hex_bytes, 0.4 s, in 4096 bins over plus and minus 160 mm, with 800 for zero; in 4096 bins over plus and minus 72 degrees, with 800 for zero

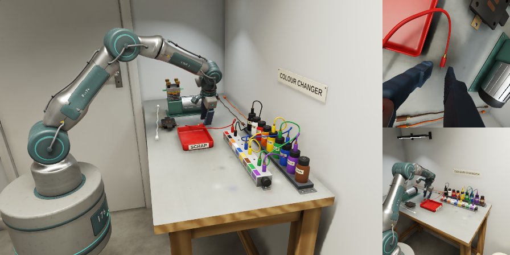R 43 465 1212, -12 92 36, -28 -38 88, 30. Base. Camera 506, -2 39 92, 100 4 0

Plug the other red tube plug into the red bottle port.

7F27D891F800800800DFA800800800
